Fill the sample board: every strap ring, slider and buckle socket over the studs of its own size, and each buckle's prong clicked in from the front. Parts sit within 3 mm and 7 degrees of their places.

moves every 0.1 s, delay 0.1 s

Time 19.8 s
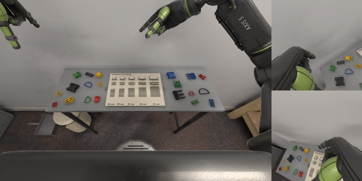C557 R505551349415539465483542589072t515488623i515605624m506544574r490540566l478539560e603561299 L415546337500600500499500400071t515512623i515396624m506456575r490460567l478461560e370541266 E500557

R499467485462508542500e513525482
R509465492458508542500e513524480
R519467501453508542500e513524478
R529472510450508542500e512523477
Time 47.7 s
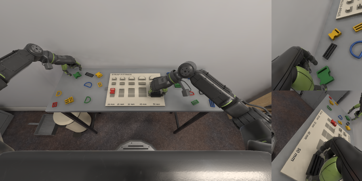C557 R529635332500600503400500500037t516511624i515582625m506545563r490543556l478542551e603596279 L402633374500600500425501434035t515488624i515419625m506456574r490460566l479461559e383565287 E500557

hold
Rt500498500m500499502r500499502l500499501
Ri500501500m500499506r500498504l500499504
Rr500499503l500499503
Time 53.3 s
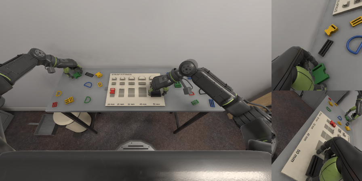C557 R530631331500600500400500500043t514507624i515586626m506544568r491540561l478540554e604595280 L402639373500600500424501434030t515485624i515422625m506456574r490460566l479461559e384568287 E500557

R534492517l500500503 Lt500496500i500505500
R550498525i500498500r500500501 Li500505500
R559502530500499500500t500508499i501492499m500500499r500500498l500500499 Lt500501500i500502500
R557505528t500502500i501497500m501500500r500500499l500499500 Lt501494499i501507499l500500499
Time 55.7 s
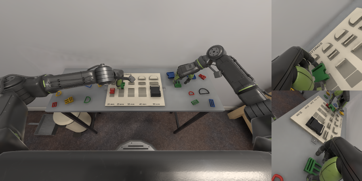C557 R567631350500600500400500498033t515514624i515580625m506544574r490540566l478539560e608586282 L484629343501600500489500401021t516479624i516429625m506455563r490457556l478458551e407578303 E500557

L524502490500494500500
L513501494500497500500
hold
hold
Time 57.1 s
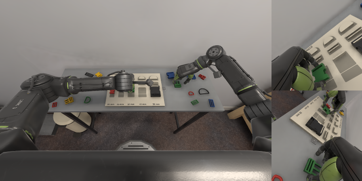C557 R566631350500600500400500498033t515514624i515580625m506544574r490540566l478539560e607586282 L494630340501600501498501400021t516478624i516429625m506455563r490457556l478458551e414581305 E500557

L499500500
L499501501502500501500
L499502500
R499499499 L499502500502500500500t501481496
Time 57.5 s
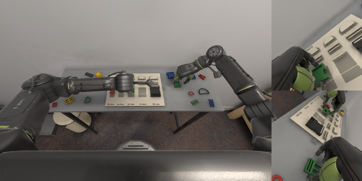C557 R566631350500600500400500498033t515514624i515580625m506544574r490540566l478539560e607586282 L493631340500600502499502400021t516478624i516429625m506455563r490457556l478458551e415582305 E500557

L499502500
L499503500
L499503499
L499503499
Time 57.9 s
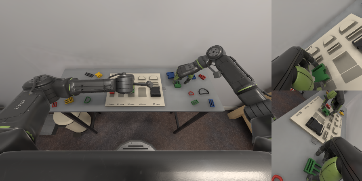C557 R566631350500600500400500498033t515514624i515580625m506544574r490540566l478539560e607587282 L493632340501600503499503400021t516479624i516429625m506455563r490457556l478458551e415583305 E500557

L499503499
L499503499
L499502499
hold
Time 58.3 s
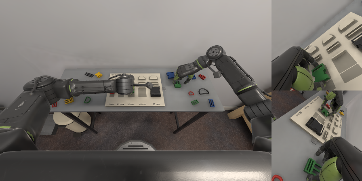C557 R566631350500600500400500498033t515514624i515580625m506544574r490540566l478539560e607587282 L493634340501600503499503400021t516479624i516429625m506455563r490457556l478458551e415583304 E500557

hold
hold
R499501499 L500501499
R499505499 L500504499t500486497i501515496
R499509499 L499503499t500495499i500505499
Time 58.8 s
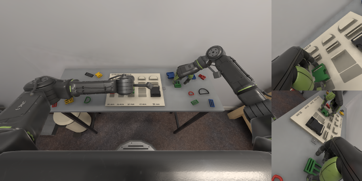C557 R566633350500600500400500499033t515514624i515580625m506544574r490540566l478539560e607587282 L494635340501600503499503400022t516479624i516429625m506455563r490457556l478458551e415584304 E500557

R499511499501500501500 L499501499t500501500i500499500
R499510499 Lt500503500i501497500
R499506499t500506500i500495500 Lt500505500i501496500
R499503499 L498497499
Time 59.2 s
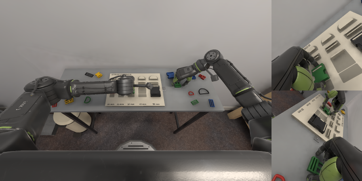C557 R566637350499600501400499499033t515514624i515580625m506544574r490540566l478539560e606588281 L494635340501600503499503400024t515480624i516426625m506455563r490457556l478458551e415584304 E500557

L498492499t500505500
Rt500504500i500496500 L497486501500501501500t500502500i499499500m500501502r500501502l500501501
Rt500503500i500496500 L493483503500503501500t500500501m500501506r500502504l500502504e493487504
Rt500503500i500496500 L483485508500507501500m500502507r500501503l501503504e482483500
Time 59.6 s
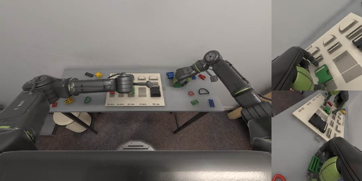C557 R566637350499600501400499498024t515520624i515574625m506544574r490540566l478539560e606589281 L493631341500600503497503400030t515485624i516424625m506456564r490458557l478459551e415583305 E500557

Rt500499500i499500500 L473490514500511502500t500499500m500501507r500501506l501501505e472482494
Rt500505499i500494499m500500499r500500499l500500499 L461495521500516504500m500500505e463480487
R499498500t501512498i501488498m500500497r500500497l501500497 L452499525500520505500m500499504r500500504l500500503e460478482
R499493500t501517496i502484496 L447499528500522505500r500500502
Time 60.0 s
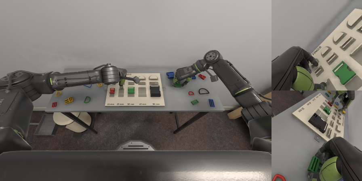C557 R566637350499600501400499499022t515521624i515572625m506544574r490540566l478539559e606589281 L479628349495600503478502403028t515484624i515424625m506457572r490459563l478460557e403575302 E500557

R498487498t501516497m500500497r500500497l501501497 L446499529501522505500r500500502l500500502
R493481496t501517496i502484496m500500497r500500497l501501497 L446500528502523505500
R485478493m500500497 L447502527503523505500l501500501
R471481488m500500497r500500497l500500498 L453505525503520504500r500501501e487486490
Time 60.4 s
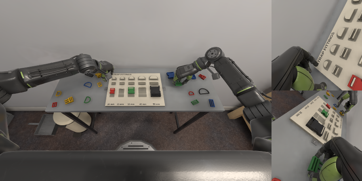C557 R563630349499600501400499498021t515522624i515571625m506544569r490540561l479540555e608587281 L453629363488599509443500418028t515484624i515424625m506456574r490459565l478460559e386564292 E500557

R457488483m500500497r500501497l500500498 L461507521503516503500e494490496
R443495478499501500500 L473505514502511502500
R435497475m500500497r500501497l500501498 L484503508502507502500
R432498473 L493502502
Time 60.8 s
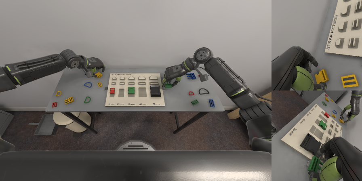C557 R540627341500600500400500500021t515522624i515571625m506544566r490541558l479540553e604591282 L441632371486598515429500430028t515484624i515424625m506456574r490460566l479461559e384561290 E500557

R430499472m500500497r500501498
R430501472500501500500
R433503474m500501498r500501499l500501499
R441507477
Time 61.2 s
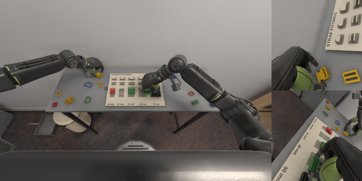C557 R513628331500600500400500500021t515522624i515571625m506544563r490542557l478541552e595597286 L440632371486598515428500430028t515484624i515424625m506456574r490460566l479461559e384561290 E500557

R452510481
R467508486
R481505491
R492502495
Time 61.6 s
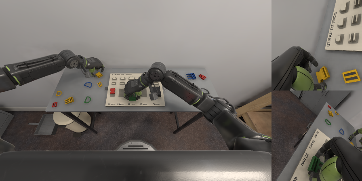C557 R494632324500600500400500500021t515522624i515571625m506545563r490542556l478542551e581602290 L440632371486598515429500430028t515484624i515424625m506456574r490460566l479461559e385562290 E500557

hold
R501499499501500501500
hold
hold
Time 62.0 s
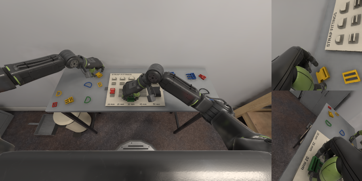C557 R493632323500600501400500501021t515522624i515571625m506545563r490542556l478542551e580603290 L440632371486598515428500430028t515484624i515424625m506456574r490460566l479461559e384562290 E500557

hold
hold
R502499500 L502498499
hold
R502499499 L502498499500501500500
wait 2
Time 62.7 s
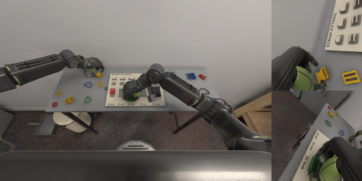C557 R493632323499600501400499501021t515522624i515571625m506545563r490542556l478542551e580603290 L441632371486598515428500431028t515484624i515424625m506456574r490460566l479461559e385561290 E500557

hold
R501501500501500500500 L501499499
R500503501503500500500
R500505500503500500500
R500505500503500500500
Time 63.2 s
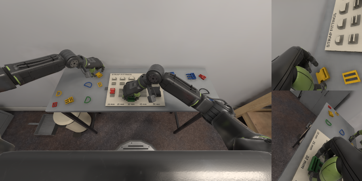C557 R493633324500600503400500501021t515522624i515571625m506545563r490542556l478542551e580604289 L441632371486598515428500431028t515484624i515424625m506456574r490460566l479461559e385561290 E500557

R501503503
R501501505
R501500507
R501499509
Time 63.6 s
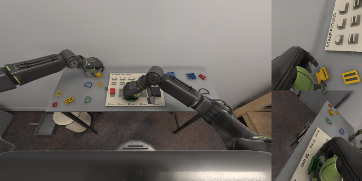C557 R493635326500600505400500500021t515522624i515571625m506545563r490542556l478542551e580604289 L441632371486598515428500431028t515484624i515424625m506456574r490460566l479461559e385562290 E500557

R501498509
R501499509
R501499508
R501499508t501513498i502488498r500501500
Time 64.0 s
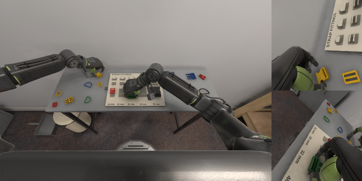C557 R493635330500600505400500501021t515522624i515571625m506545563r490542556l478542551e579602291 L441632371486598515428500431028t515484624i515424625m506456574r490460566l479461559e385562290 E500557

Rt500504499i500496499
Rt500499500i500501500r500499500
Rt500497500i500503500r500499500
R501499499t500497500
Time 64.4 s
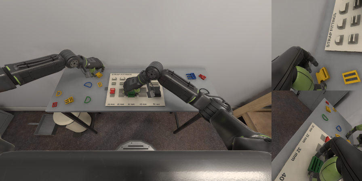C557 R493635332500600505400500500023t515520624i515573625m506545563r490542556l478542551e578602291 L441632371486598515428500431028t515484624i515424625m506456574r490460566l479461559e385562290 E500557

hold
Rm500499502r500500502l500499501
R501499494i499501500m500499506r500500504l500498504
R501498488i500502500r500499503l500499503
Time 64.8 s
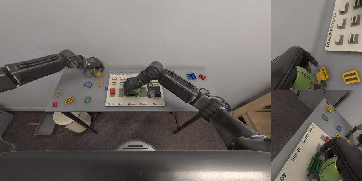C557 R493635332500600505400500501026t515518624i515575625m506544564r490542557l478541551e578602291 L441632371486598515428500431028t515484624i515424625m506456574r490460566l479461559e385561290 E500557

R503498485497505499500t500499500m500500506r500499506l501499505
R506498485495511499500m500500506
R512498488496517500500m500500505l500500503
R517499491499520501500r500500502l500500502
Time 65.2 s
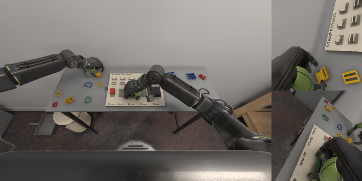C557 R496634325501600500401501516028t515517624i515577625m506543573r490541564l479540557e582604287 L441632371486598515428500431028t515484624i515424625m506456574r490460566l479461559e385561290 E500557

R515499495500515501500r500500502l500500502
R509499499500509500500m500500501
R504499506
R502499511l501499501
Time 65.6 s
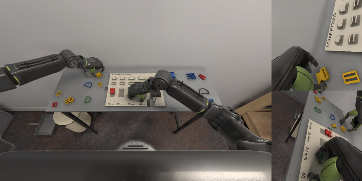C557 R500635325500600500405500531028t515517624i515577625m506544574r490541565l478540559e586606283 L440632371486598515428500431028t515484624i515424625m506456574r490460566l479461559e384562290 E500557

R500499514
R501499514
R502499513i498504501
R503499512i496506501
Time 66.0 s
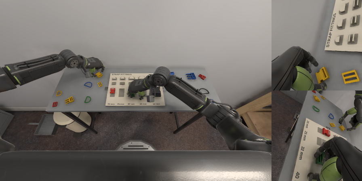C557 R500635329500600499404500529025t515517624i519571625m506544574r491541566l479539560e585605287 L441632372486598515428500431028t515484624i515424625m506456574r490460566l479461559e385562291 E500557

Ri494508501
R504499508i494510500
R504499500i493511500
R502499492502502500500i492511500
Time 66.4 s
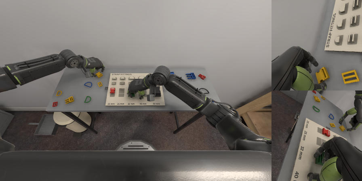C557 R500634329500600499404500529026t515517624i518572625m506544574r491541566l479539560e585604287 L441632372486598515428500431028t515484624i515424625m506456574r490460566l479461559e385562291 E500557

R498499491501496500500i494510500
R492499495501488500500i495508500
R486499500500481500500i497504499
R483499506500479500500i501497500
